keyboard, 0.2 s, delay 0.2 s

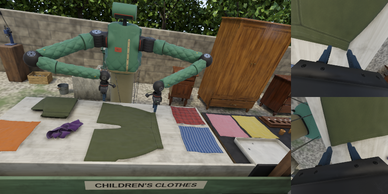R -277 682 1129, 0 100 0, 9 0 -100, 49. L 161 681 1043, 0 100 0, -9 0 100, 49. Base. Camera 1565, 6 48 87, 99 -12 0

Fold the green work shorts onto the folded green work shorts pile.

R> f11 w1 L> f11 w1
